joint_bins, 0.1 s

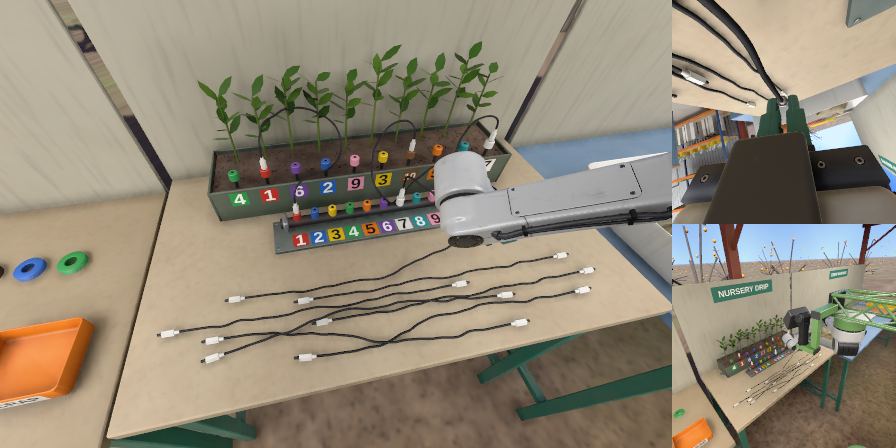R joints 53 93 -125 111 61 -97 -8, 792 -232 85, -4 -70 -72, 96 -22 16, 11. Torso joints 461. Base. Head -12 50. Camera 518 179 538, 63 -13 -77, -21 -98 0

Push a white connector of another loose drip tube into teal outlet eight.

134 130 138 132 133 131 134 1 128 128 128 128 128 128
